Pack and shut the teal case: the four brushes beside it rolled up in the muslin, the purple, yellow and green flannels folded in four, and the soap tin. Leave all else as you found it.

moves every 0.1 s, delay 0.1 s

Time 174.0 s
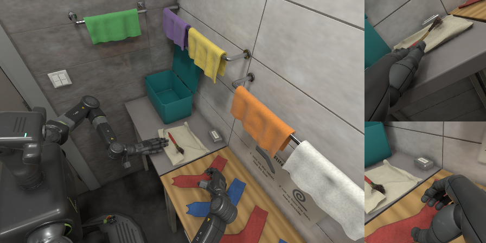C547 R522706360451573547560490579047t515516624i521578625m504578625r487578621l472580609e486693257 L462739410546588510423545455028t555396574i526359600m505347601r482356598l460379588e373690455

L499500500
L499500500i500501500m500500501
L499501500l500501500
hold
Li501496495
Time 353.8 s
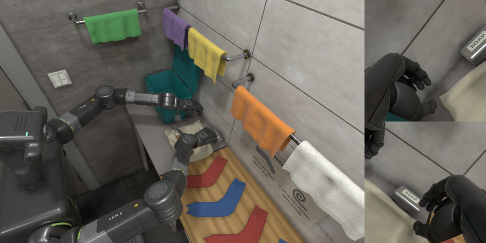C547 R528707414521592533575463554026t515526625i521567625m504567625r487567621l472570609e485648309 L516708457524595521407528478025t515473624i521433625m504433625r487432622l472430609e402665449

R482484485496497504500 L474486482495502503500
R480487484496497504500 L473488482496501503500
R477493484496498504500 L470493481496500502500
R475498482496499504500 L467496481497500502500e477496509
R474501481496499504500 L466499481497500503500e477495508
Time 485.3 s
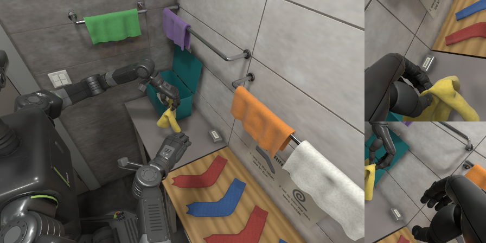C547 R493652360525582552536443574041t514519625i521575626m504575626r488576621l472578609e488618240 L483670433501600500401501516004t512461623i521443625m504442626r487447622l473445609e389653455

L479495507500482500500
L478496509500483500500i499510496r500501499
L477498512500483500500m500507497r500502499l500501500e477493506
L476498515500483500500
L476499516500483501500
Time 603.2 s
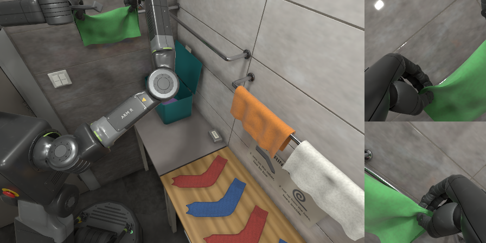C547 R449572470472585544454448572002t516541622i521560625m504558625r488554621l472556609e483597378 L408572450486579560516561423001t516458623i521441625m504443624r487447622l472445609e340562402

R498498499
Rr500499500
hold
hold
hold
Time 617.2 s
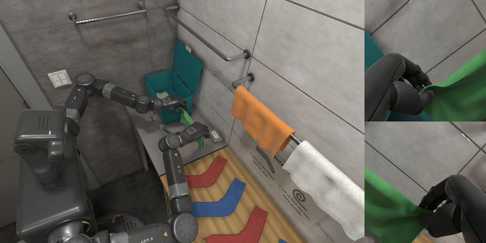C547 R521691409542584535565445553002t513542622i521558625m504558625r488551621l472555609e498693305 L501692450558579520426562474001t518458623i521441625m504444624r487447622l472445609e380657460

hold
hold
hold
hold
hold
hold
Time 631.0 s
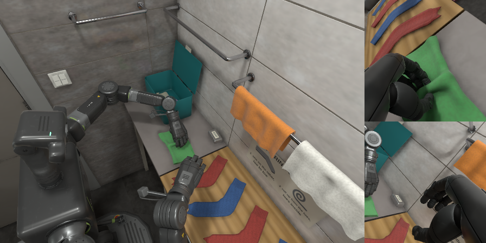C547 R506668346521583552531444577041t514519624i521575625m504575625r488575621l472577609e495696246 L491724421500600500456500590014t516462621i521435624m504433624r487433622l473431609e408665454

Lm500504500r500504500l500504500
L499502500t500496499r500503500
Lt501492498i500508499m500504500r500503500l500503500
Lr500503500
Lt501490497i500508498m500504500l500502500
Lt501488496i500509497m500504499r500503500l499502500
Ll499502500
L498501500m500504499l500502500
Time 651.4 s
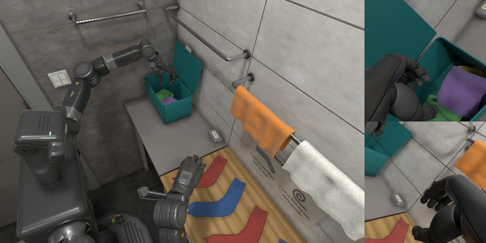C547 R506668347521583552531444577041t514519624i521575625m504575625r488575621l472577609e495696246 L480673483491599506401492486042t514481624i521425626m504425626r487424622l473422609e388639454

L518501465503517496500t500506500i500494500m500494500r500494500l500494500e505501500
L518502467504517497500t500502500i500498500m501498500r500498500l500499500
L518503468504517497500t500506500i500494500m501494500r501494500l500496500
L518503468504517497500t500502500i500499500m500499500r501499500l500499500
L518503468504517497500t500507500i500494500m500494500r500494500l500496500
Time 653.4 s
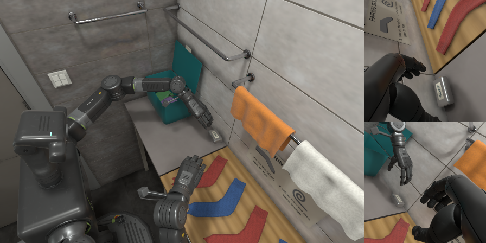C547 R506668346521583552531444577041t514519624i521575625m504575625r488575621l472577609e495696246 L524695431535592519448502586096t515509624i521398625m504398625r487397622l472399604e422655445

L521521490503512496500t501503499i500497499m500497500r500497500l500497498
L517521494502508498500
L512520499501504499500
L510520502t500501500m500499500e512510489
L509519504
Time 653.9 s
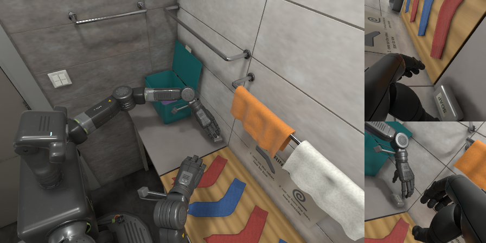C547 R506668346521583552531444577041t514519624i521575625m504575625r488575621l472577609e495696246 L534706428542589517463500593096t515512623i521394624m504394625r487393622l473398604e432663438

L508519504
L507516503
L504511502
L502505501
hold
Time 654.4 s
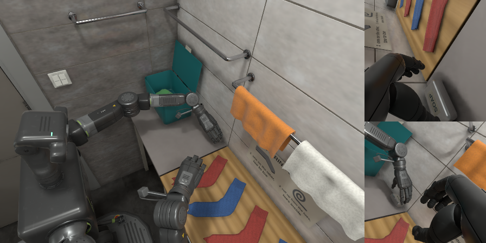C547 R506668346521583552531444577041t514519624i521575625m504575625r488575621l472577609e495696246 L538714429542589517463500593096t515512623i521394624m504394625r487393622l473398604e436667434

L499499500
hold
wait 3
L498499501
hold
hold
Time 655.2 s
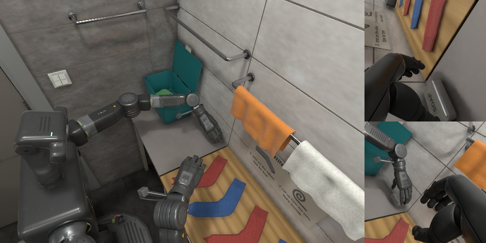C547 R506668346521583552531444577041t514519624i521575625m504575625r488575621l472577609e495696246 L538715429542589517463500593096t515512623i521394624m504394625r487393622l473398604e436668434

hold
L500501501
L501503502
L503506503
L504508503
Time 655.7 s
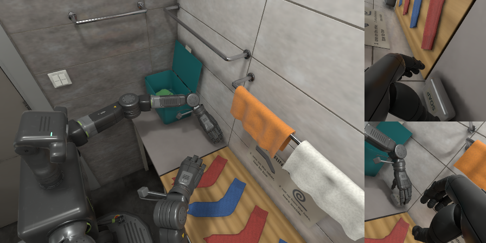C547 R506668346521583552531444577041t514519624i521575625m504575625r488575621l472577609e495696246 L539716430542589517463500593096t515512623i521394624m504394625r487393622l473398604e437669433

L504509503
L503509503501499499500
L502508503
L502507502
L502505501
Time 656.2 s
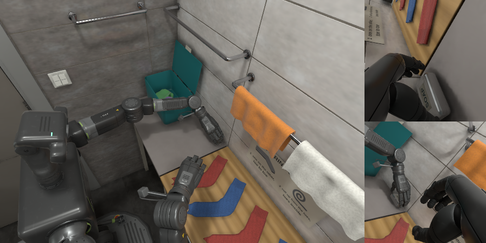C547 R506668346521583552531444577041t514519624i521575625m504575625r488575621l472577609e495696246 L541721432542589518462500592096t515512623i521394624m504394625r487393622l473398604e440672429

L502505501
L501504501
L500503501
hold
hold
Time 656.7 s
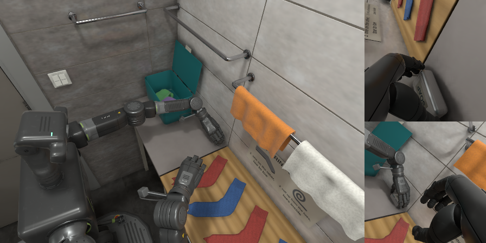C547 R506668346521583552531444577041t514519624i521575625m504575625r488575621l472577609e495696246 L543723432542589518462500592096t515512623i521394624m504394625r487393622l473398604e443673425

hold
Lt500497501i500503501m500503500r500503500l499499500
hold
Lt500495501i500505501m500505500r500505500l500501501
Lt500495501i500506501m500501500l500502501
Lt499499500i500502500m500502500l500501500
Lt499500500l499500500
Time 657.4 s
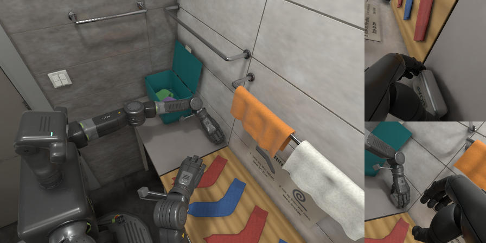C547 R506668346521583552531444577041t514519624i521575625m504575625r488575621l472577609e495696246 L543723432542589518462500592092t516506624i521401625m504398625r487399622l472400605e443673425

Lt500499500i500501500r500503500l500501500
Lt500493501i500504501m500501500
Lt500498500i500502500m500503500r500502500
Lt500496501i500503501
Lt500491502i500506501m500503501r500505500l499500500
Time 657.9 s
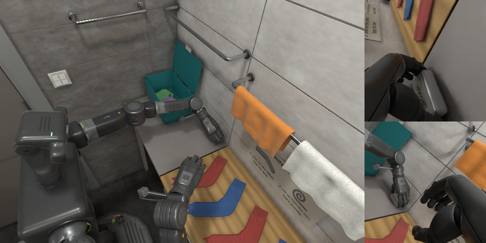C547 R506668346521583552531444577041t514519624i521575625m504575625r488575621l472577609e495696246 L543723432542589518462500592086t515503625i521403626m504401625r488401622l473405607e443673425

Lt500482501i500510501m500505500r500506500l499501501
hold
Li500509501
Li499509501
hold
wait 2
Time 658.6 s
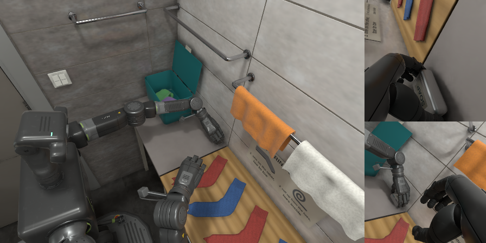C547 R506668346521583552531444577041t514519624i521575625m504575625r488575621l472577609e495696246 L543723432542589518462500592081t515500625i521404626m504404625r487405621l472406608e443673425

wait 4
L497496499t499482501i500511501m500504500r500504501
L496493498t499481501
L495489498499500500500t500479500i500513501m500506500l500501501
L493487498r501503500
L492485497
L492485497
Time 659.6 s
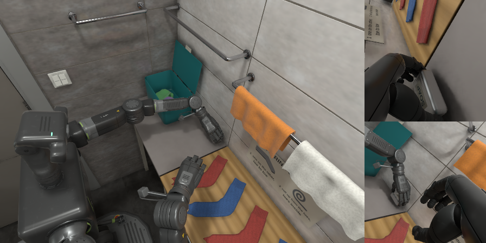C547 R506668346521583552531444577041t514519624i521575625m504575625r488575621l472577609e495696246 L541720431542589517462500592080t515500625i521405626m504404625r487405622l473409608e439671431

L493488497
L494491498
Le500494500
hold
L499498500500501500500
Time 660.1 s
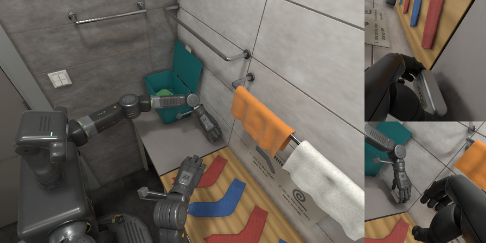C547 R506668346521583552531444577041t514519624i521575625m504575625r488575621l472577609e494695246 L539716431542589517462500592080t515500625i521405626m504404625r488405622l473409609e436668433

hold
L499498500500500500500
L496494500500499500500
L492487500500497500500
L487478501500496500500
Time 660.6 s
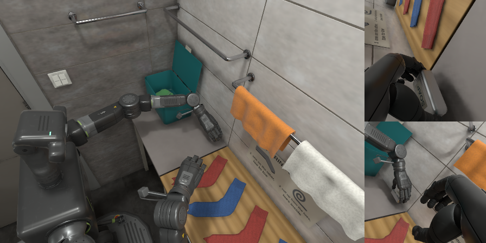C547 R506668346521583552531444577041t514519624i521575625m504575625r488575621l472577609e494695246 L538715431542589517462500592080t515500625i521405626m504404625r488405622l473409609e435667435

L482470501500494500500
L478464501500493500500
L477462500500492500500e475474519
L477462500500492500500e476472515
L478463501500492500500
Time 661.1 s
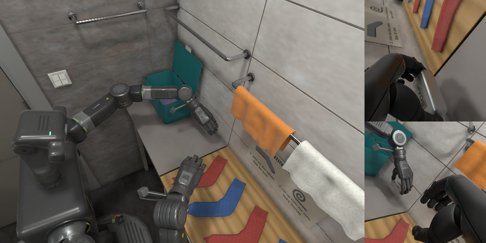C547 R506668346521583552531444577041t514519624i521575625m504575625r488575621l472577609e495696246 L529699431539589522451500587080t515500625i521405626m504404625r488405622l473409609e423655445

L478466504500491500500
L477471508499489500500
L476475513499487500500
L475480518499485501500
L475483520499484501500e474484507
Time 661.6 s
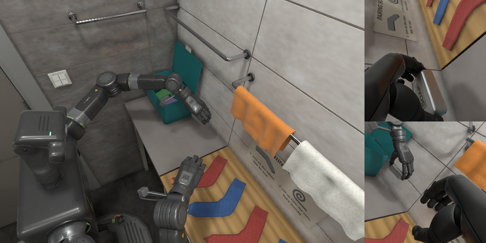C547 R506668346521583552531444577041t514519624i521575625m504575625r488575621l472577609e494696246 L518685436535589529435501576080t515500625i521405626m504404625r488405622l473409609e410646450

L475484520499483501500e474482505
L476483520500483501500e476485504
L476483520500483501500e477490504
L476483521499483501500e478490503
L475484521499483501500e479490502
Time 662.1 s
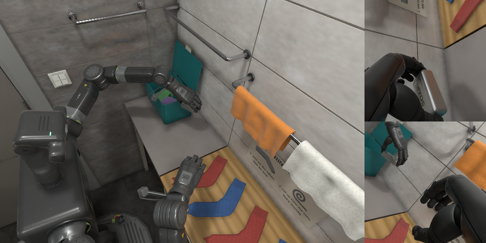C547 R506668346521583552531444577041t514519624i521575625m504575625r488575621l472577609e495696246 L505677447524590536416500554080t515500625i521405626m504404625r488405622l473409609e397639453

L476485521500483501500e480490501
L477486522500483501500e482493501
L478489525499483501500e484495501
L480494528498484501500e487497501
L482498531498483501500
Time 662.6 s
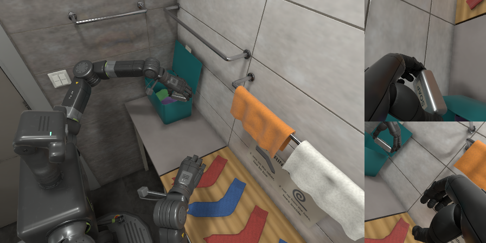C547 R506668346521583552531444577041t514519624i521575625m504575625r488575621l472577609e495696246 L494671459511591540404500527080t515500625i521405626m504404625r488405622l473409609e388636453

L483499532498483501500
L483499531499483501500
L482499531499484501500
L482499531499484500500
L483499532498483500500e496499500
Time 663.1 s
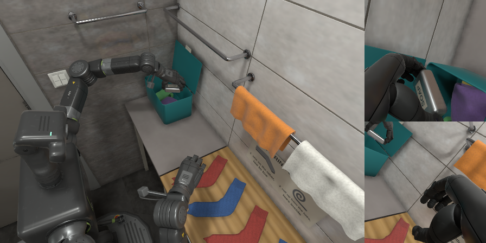C547 R506668347521583552531444577041t514519624i521575625m504575625r488575621l472577609e495696246 L485672475498593538400499498080t515500625i521405626m504404625r488405622l473409609e384637454

L483499532498483501500e498497499
L483499531498483501500e499497499
L484500531499484501500
L484502532499484501500
L487507530498488501500
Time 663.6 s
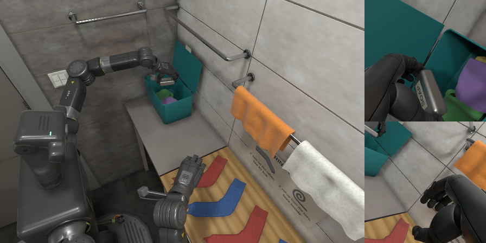C547 R506668347521583552531444577041t514519624i521575625m504575625r488575621l472577609e495696246 L476672492487594532405497470080t515500625i521405626m504404625r488405622l473409609e384637454

L490513529498491500500
L492517528498494500500
L493519528498495500500
L494520525498496499500
L495520521498497499500
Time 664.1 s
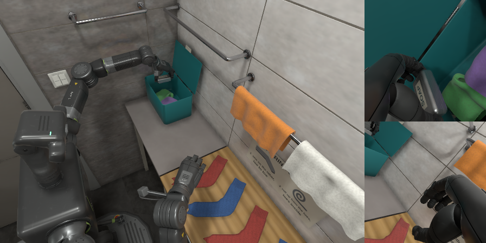C547 R506668347521583552531444577041t514519624i521575625m504575625r488575621l472577609e495696246 L472681507482595526410495457080t515500625i521405626m504404625r488405622l473409609e386642456

L496520514499498499500e504507502
L498521507e501505501
L499522502500500500500
L500522500
L500522500
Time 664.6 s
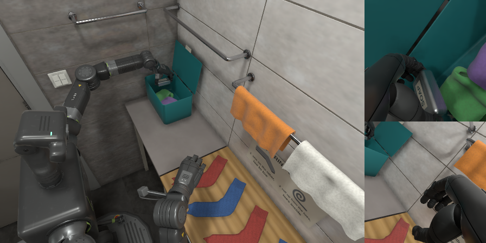C547 R506668347521583552531444577041t514519624i521575625m504575625r488575621l472577609e495696246 L471692512482596523411494455080t515500625i521405626m504404625r488405622l473409609e387646457

L500522500499500499500
L499519500
L499515499
L500508499
hold
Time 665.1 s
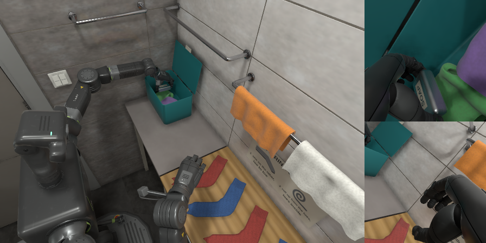C547 R506668347521583552531444577041t514519624i521575625m504575625r488575621l472577609e495696246 L471703513483596522411495455080t515500625i521405626m504404625r488405622l473409609e387650458

L499499499
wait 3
L500498498
L500497497
hold
L500497498
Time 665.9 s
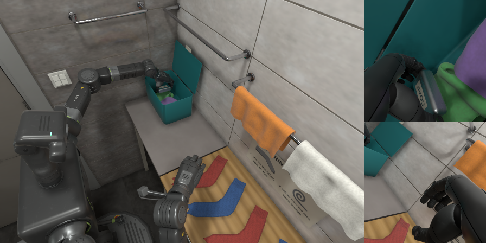C547 R506668347521583552531444577041t514519624i521575625m504575625r488575621l472577609e495696246 L471703513483596522411495455080t515500625i521405626m504404625r488405622l473409609e387650458

hold
hold
L500499499
L500500499
L499501498
L499502498
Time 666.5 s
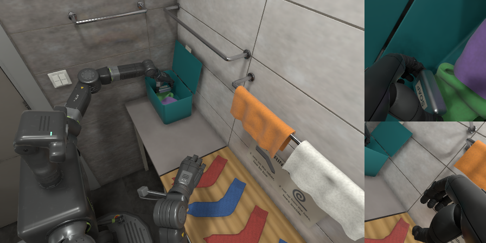C547 R506668347521583552531444577041t514519624i521575625m504575625r488575621l472577609e495696246 L471704513483596522411495455080t515500625i521405626m504404625r488405622l473409609e387650458

L499502498
L499503499
L499503499
L499503499m501505501r499503500
L500503498
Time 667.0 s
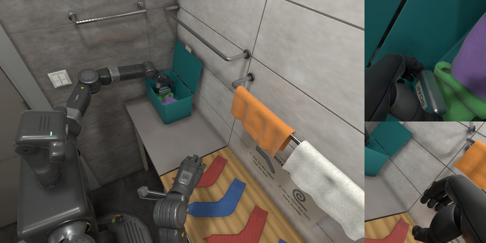C547 R506668347521583552531444577041t514519624i521575625m504575625r488575621l472577609e495696246 L471706513483596522411495455080t515500625i521405626m504404625r487405622l473409609e387651458

L500503498
L499503498
L499502498
L499503499
L500503499m499506500r501503500
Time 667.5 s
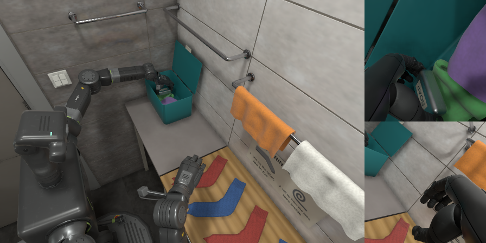C547 R506668347521583552531444577041t514519624i521575625m504575625r488575621l472577609e495696246 L471709512483596522411495455080t515500625i521405625m505404626r487406621l473409609e387652458

L500503499
L500502498
L499502498
L499503498501499500500
L499503499
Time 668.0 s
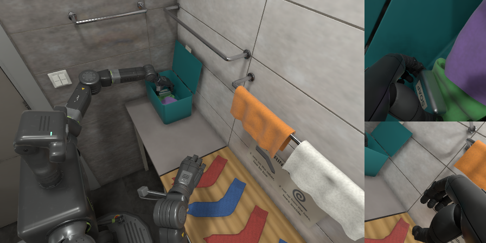C547 R506668347521583552531444577041t514519624i521575625m504575625r488575621l472577609e495696246 L471711512483596522411495454080t515500625i521405625m504404626r487407621l473409609e387652458

L499503499e502499500
L500503498e501498499
L500502498
L499497499
hold
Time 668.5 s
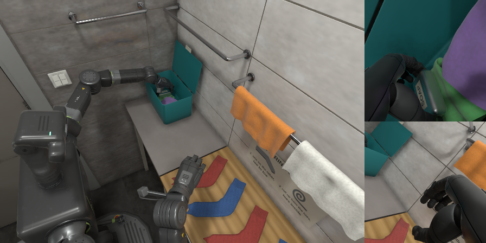C547 R506668347521583552531444577041t514519624i521575625m504575625r488575621l472577609e495696246 L471712512483596523411495454080t515500625i521405626m504404626r487407621l473409609e387652458

hold
hold
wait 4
L500499499t500489501i500507501m500503500r501502500l500499500
Lt500499500i500501500m500501500r500501500l500499500
Lt500501500i500499500m500499500r500499500
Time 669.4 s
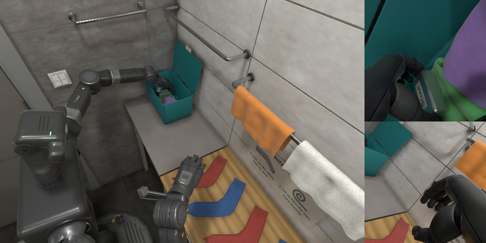C547 R506668347521583552531444577041t514519624i521575625m504575625r488575621l472577609e495696246 L471712512483596523411495454081t515500625i521405626m504404626r487407621l473408608e387652458

Lt500501500i500498500m500498500r500498500l500499500
Lt500501500i500498500m500497500r500497500l500498499
Lm500498500
Lt500504500i500496500m500496500r500495500l500495498
Lt500505500r500493500l500493497
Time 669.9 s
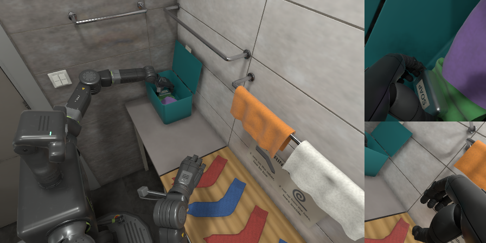C547 R506668347521583552531444577041t514519624i521575625m504575625r488575621l472577609e495696246 L471712512483596523411495454086t515503625i522402625m504401626r487404621l473407608e387652458

Ll499492496
Li499499500l499495498
Lt500503499i499498499m500497499r501497500l499496498
hold
hold
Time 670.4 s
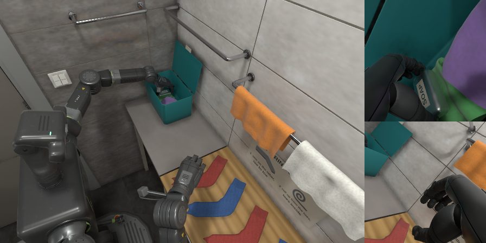C547 R506668347521583552531444577041t514519624i521575625m504575625r488575621l472577609e495696246 L471712512483596523411495454096t515509624i521397625m504397625r487396621l472398603e387652458

hold
hold
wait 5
L500495499
L500491498
L500486498
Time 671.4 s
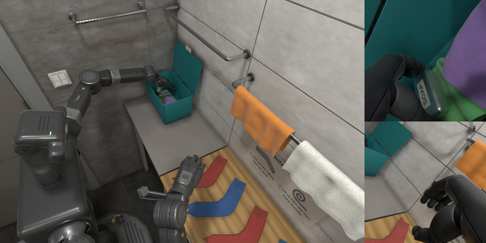C547 R506668347521583552531444577041t514519624i521575625m504575625r488575621l472577609e495696246 L471711512483596523411495454096t514510623i521396624m504395625r488395621l472397603e387652458

L500484498
L500482498
L500481498499501500500
L500480498
L500477497
